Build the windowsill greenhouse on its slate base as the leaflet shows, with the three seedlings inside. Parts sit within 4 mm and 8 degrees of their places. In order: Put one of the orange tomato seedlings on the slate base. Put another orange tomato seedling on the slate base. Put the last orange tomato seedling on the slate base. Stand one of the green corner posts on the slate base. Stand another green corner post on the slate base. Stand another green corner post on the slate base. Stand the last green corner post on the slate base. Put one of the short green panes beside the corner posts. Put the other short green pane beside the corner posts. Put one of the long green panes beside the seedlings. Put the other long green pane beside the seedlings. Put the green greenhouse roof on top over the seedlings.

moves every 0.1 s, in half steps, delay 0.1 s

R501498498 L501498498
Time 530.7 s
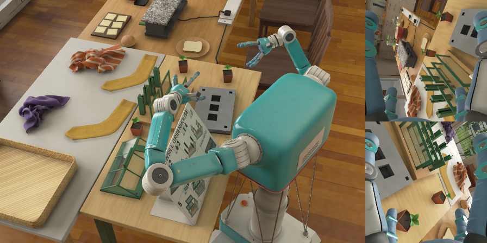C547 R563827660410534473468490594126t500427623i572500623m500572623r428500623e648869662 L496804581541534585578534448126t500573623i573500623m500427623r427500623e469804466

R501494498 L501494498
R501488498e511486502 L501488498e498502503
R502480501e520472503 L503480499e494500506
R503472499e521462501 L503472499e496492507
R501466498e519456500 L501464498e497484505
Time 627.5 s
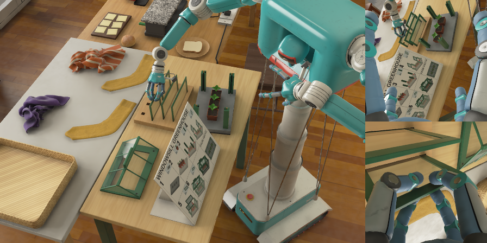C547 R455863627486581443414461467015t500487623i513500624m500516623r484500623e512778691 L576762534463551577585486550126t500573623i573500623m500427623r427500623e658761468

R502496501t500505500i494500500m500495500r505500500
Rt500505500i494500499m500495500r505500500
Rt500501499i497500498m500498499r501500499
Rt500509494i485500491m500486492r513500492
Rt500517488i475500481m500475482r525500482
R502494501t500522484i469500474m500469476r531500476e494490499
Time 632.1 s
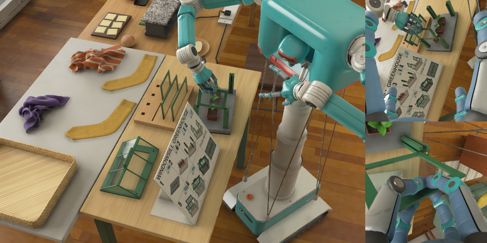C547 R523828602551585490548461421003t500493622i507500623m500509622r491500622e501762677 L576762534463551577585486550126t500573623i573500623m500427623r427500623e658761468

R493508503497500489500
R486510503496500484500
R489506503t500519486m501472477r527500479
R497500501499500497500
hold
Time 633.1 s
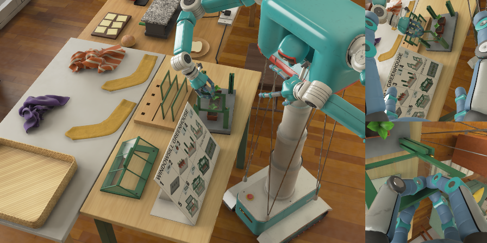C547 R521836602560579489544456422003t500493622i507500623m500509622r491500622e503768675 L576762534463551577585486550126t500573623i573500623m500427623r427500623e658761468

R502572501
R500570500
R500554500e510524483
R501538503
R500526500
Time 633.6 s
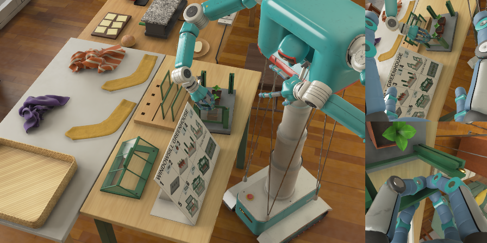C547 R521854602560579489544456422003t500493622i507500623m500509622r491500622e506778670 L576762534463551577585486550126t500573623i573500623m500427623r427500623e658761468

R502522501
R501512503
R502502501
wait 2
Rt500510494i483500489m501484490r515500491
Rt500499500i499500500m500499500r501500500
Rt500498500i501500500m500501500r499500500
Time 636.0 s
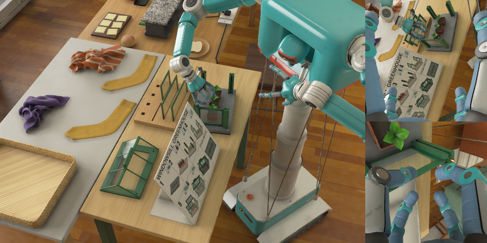C547 R517844607557579479528457415035t500476623i524500623m500524623r476500623e506772680 L576762534463551577585486550126t500573623i573500623m500427623r427500623e658761468

R461500553501534498500e512478557
R461504553501536498500
R462504552501536498500
R463504550500536500500
R464504548500536500500
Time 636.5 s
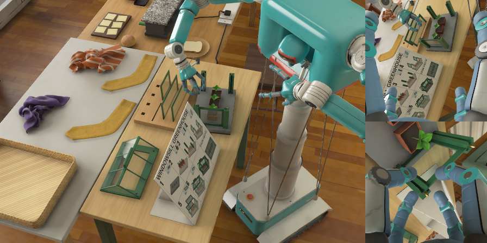C547 R506844621547579461498457410035t500476623i524500623m500524623r476500623e510766696 L576762534463551577585486550126t500573623i573500623m500427623r427500623e658761468

R465502546501534498500
R467502546501534498500
R466504547500536500500
R467504546500536500500
R466502545503536499500e516480528
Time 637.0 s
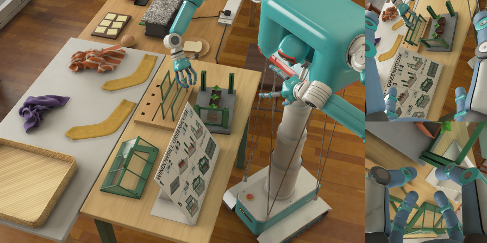C547 R496846633532579448467458415035t500476623i524500623m500524623r476500623e515763707 L576762534463551577585486550126t500573623i573500623m500427623r427500623e658761468

R466502545503536499500e515480525
R465502546501534498500e518486525
R465504549500534500500e515490521
R465504549500536500500
R464502548501536498500
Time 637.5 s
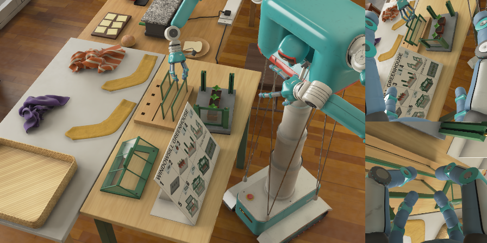C547 R485847646514580442440460431035t500476623i524500623m500524623r476500623e520759714 L576762534463551577585486550126t500573623i573500623m500427623r427500623e658761468

R463504550501536498500
R462504552500536500500
R460504555500534500500
R457504556501534498500
R460504550501530498500
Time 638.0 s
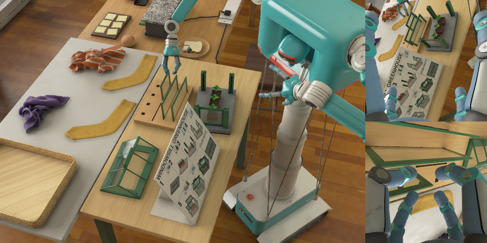C547 R474849661494580441420461454035t500476623i524500623m500524623r476500623e524758719 L576762534463551577585486550126t500573623i573500623m500427623r427500623e658761468

R469502540500524500500
R481502528500514500500
R493500512502506501500
hold
hold
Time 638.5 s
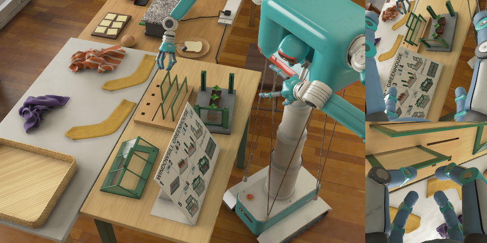C547 R468850668485581443414461467035t500476623i524500623m500524623r476500623e525758720 L576762534463551577585486550126t500573623i573500623m500427623r427500623e658761468

hold
hold
R500512493t500504501i496500501m500495500r504500501
R499530486498500499500
R500542481t500505500i496500500m500495500r505500500
R498544480t500506500i494500500m500494500r506500500
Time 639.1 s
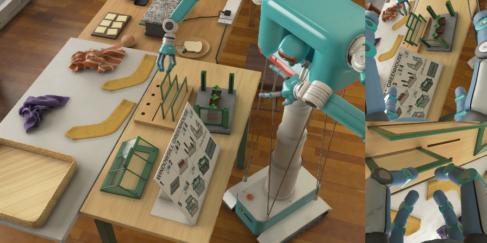C547 R467853666486581443414461467029t500478624i522500623m500521623r478500624e525762719 L576762534463551577585486550126t500573623i573500623m500427623r427500623e658761468

R499538483t500506500i494500500m500494500r506500500
R498530487t500505500m500494500r506500500
R500516493t500506500i494500500m500494500r506500500
Rt500506500i494500500m500494500r507500500
Rt500506500i494500500m500494500r507500500
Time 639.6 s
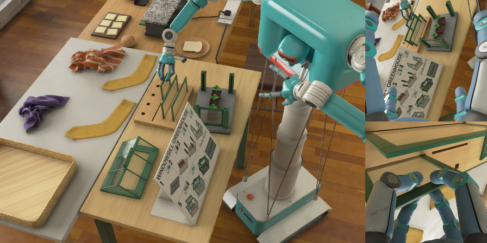C547 R467863662486581443414462467014t500486623i515500624m500514624r486500624e524771714 L576762534463551577585486550126t500573623i573500623m500427623r427500623e658761468

Rt500506499i494500499m500494499r507500499
Rt500501499i493500499m500498499r502500499
Rt500506497i492500496m500491495r509500495
R500494500t500515491i481500487m500479486r522500486
R502478501t500522485i471500477m500469477r532500476
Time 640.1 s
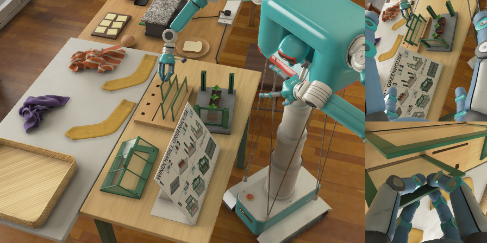C547 R467863662486581443414462467007t500490624i510500624m500510624r490500624e524771714 L576762534463551577585486550126t500573623i573500623m500427623r427500623e658761468

R502456501500498500500t500523483i470500475m500468474r533500473
R501438503500490500500e494450513
R502424501501482503500t500522484r531500474
R502414501501474503500
R504412500502466501500
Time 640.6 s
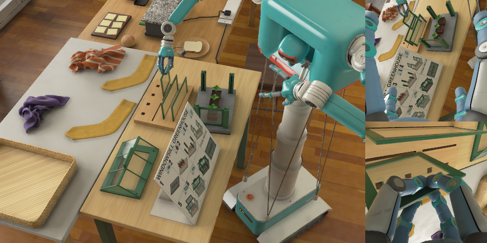C547 R467851662489581442417461461002t500492623i508500623m500508623r492500623e523760717 L576762534463551577585486550126t500573623i573500623m500427623r427500623e658760468

R505412503501462503500
R510416503501462503500
R514422504502464501500
R517426506502464501500
R523428509501462503500
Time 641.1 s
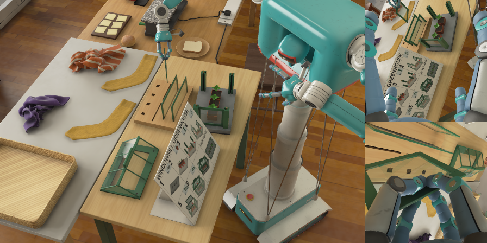C547 R469828663508582443435460435002t500492623i508500623m500508623r492500623e523748719 L576762534463551577585486550126t500573623i573500623m500427623r427500623e658760468

R529436510501462503500
R541448513501462503500
R551462517503464502500e512458507
R559480519503464502500
R564498518502464501500
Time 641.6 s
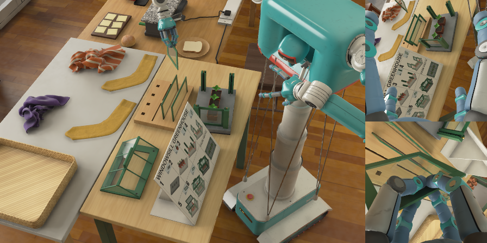C547 R479813667525583450463460416002t500492623i508500623m500508623r492500623e525737721 L576762534463551577585486550126t500573623i573500623m500427623r427500623e658761468

R566510514502464501500
R568512508501462503500
R567512501501462503500
R568512497503464502500
R571512492503464502500
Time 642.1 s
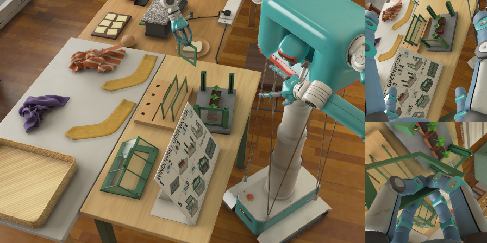C547 R497815670539584462496461408002t500492623i508500623m500508623r492500623e528731723 L576762534463551577585486550126t500573623i573500623m500427623r427500623e658761468

R574514486502462501500
R573514484501464503500
R576514479501464503500
R581512474502464501500
R580512472502466501500
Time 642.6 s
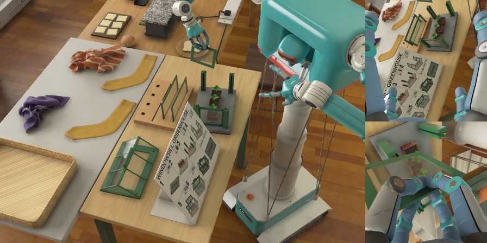C547 R518819666548585479529463412002t500492623i508500623m500508623r492500623e529731723 L576762534463551577585486550126t500573623i573500623m500427623r427500623e658761468

R567512475502472501500
R549508481502480501500
R527502491502490501500
hold
hold
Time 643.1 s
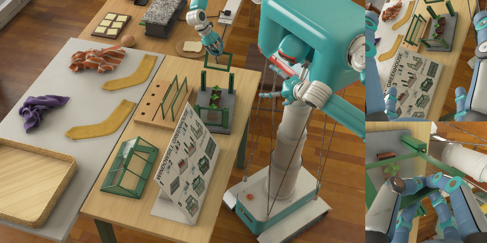C547 R533822660550586492549464420002t500492623i508500623m500508623r492500623e527737722 L576762534463551577585486550126t500573623i573500623m500427623r427500623e658761468

hold
R501506503497500498500
R502514504495500497500
R503516502
R502514501
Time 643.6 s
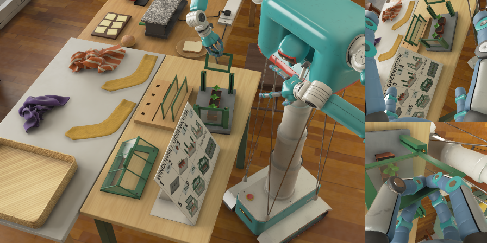C547 R533824661552585490548462421002t500492623i508500623m500508623r492500623e527738723 L576762534463551577585486550126t500573623i573500623m500427623r427500623e658761468

R502512501
R503512499
R503510499499500497500
R502508501499500495500
R492508502499500490500
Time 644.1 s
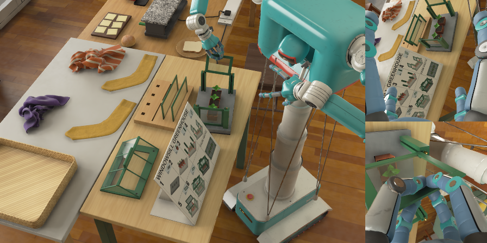C547 R534828661553584490547461421002t500492623i508500623m500508623r492500623e526742722 L576762534463551577585486550126t500573623i573500623m500427623r427500623e658761468

R485510502498500485500
R488506500497500489500t500521485m499469476
hold
R502498501
Rm499470475
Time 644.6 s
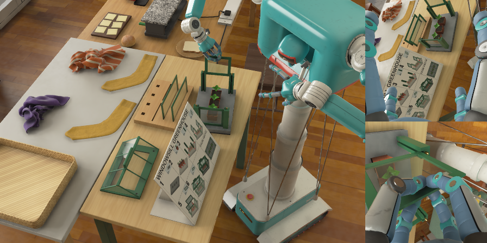C547 R532830661560580489544456422002t500492623i508500623m500508623r492500623e525746721 L576762534463551577585486550126t500573623i573500623m500427623r427500623e658761468

hold
hold
R499516502e496512495
R499536502501500498500e490526489
R499554502e491542488
R499566502
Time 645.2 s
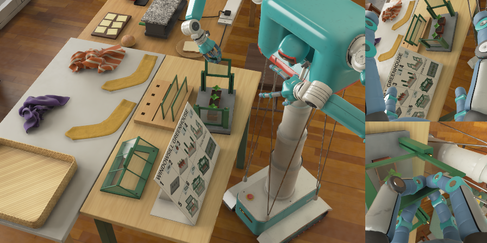C547 R532834661560579489544456421002t500492623i508500623m500508623r492500623e524749720 L576762534463551577585486550126t500573623i573500623m500427623r427500623e658761468

R500570500
R500570500
R500554500m499470475
R500536500m499470475
R502528501m499470475
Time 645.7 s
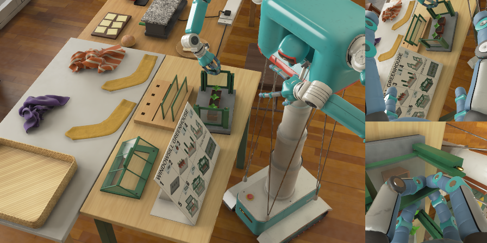C547 R531852661560579489544456421002t500492623i508500623m500508623r492500623e524763717 L576762534463551577585486550126t500573623i573500623m500427623r427500623e658761468

R502522501m499470475
R502512501m499469475
Rm499469475
Rm499470475
Rm499470475
Rt500516490i476500483m499476483r525500482
Rt500506497i491500495m500491495r509500495
R500500500t500499500i501500500m500501500r499500500
Rt500498500i502500500m500502500r498500500
R502500501t500497500i503500500m500503500r497500500
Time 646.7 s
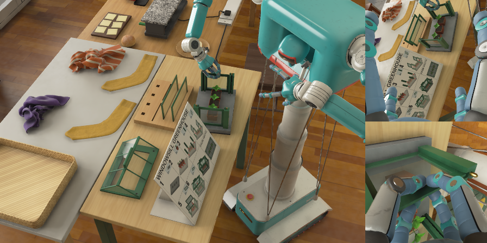C547 R531857661560579489544456421006t500491623i510500623m500510624r491500624e524767716 L576762534463551577585486550126t500573623i573500623m500427623r427500623e658761468

Rt500496500i504500500m500503500r496500500
Rt500487499i513500499m500513499r487500499
Rt500484499i515500500m500515499r484500499
Rt500490500i510500500m500511500r489500500
Rm500505501
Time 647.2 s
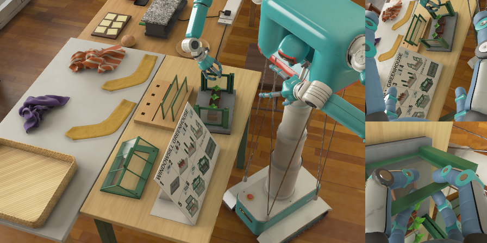C547 R532858661560579489544456421031t500477622i521500623m500521622r479500623e524767716 L576762534463551577585486550126t500573623i573500623m500427623r427500623e658761468

Rr499500501
hold
R500494500r501500500
R500472500500502500500
R500450500500504500500
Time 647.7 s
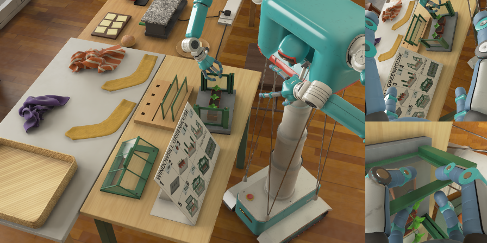C547 R532857661560579489544456421035t500476623i524500623m500524624r476500624e524767716 L576762534463551577585486550126t500573623i573500623m500427623r427500623e658761468

R497444501505516503500
R492448498511528505500
R482458491513532506500
R473468486513534506500
R468480483513534506500
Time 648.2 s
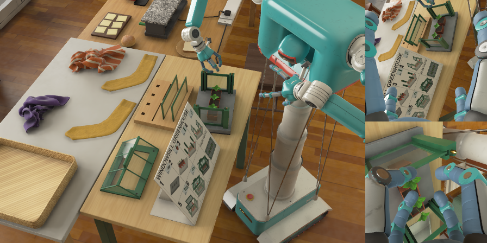C547 R528844659554583484527465410035t500476623i524500623m500524624r476500623e524756720 L576762534463551577585486550126t500573623i573500623m500427623r427500623e658761468

R467492482515534507500
R467498482514534508500
R468500483512534507500
R468500483513534506500
R468500483515534507500
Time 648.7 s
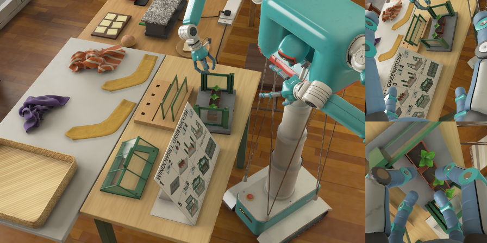C547 R519843654542588479498478402035t500476623i524500623m500524624r476500623e523754719 L576762534463551577585486550126t500573623i573500623m500427623r427500623e658761468

R470500484514534508500
R471500482512534507500
R471500482513534506500
R472500485513534506500
R470500484514532508500
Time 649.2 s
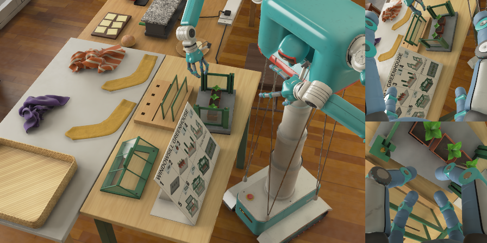C547 R509844649529594480468490406035t500476623i524500623m500524624r476500623e521755716 L576762534463551577585486550126t500573623i573500623m500427623r427500623e658761468

R471500482515534507500
R471500482513534506500
R468502483512534507500
R467502482514534508500
R467500482515534507500
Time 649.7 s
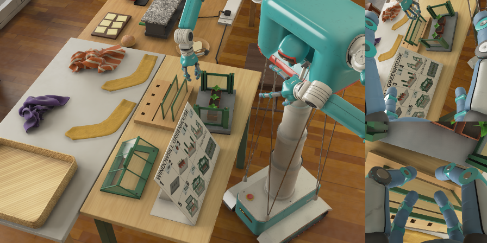C547 R500845645517598485440498420035t500476623i524500623m500524624r476500623e518758712 L576762534463551577585486550126t500573623i573500623m500427623r427500623e658761468

R466500479513534506500e482510472
R466500479512534507500
R463502480514534508500
R463502480513532506500
R467500482511526505500
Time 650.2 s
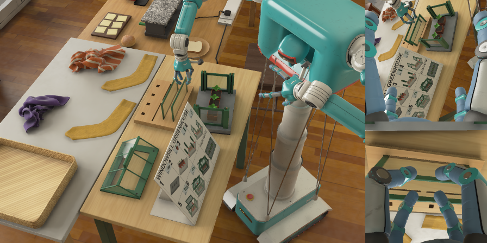C547 R490846639507600495417502444035t500476623i524500623m500524624r476500623e513762704 L576762534463551577585486550126t500573623i573500623m500427623r427500623e658761468

R476500485507518504500
R490498494503510502500
hold
R502498501
hold
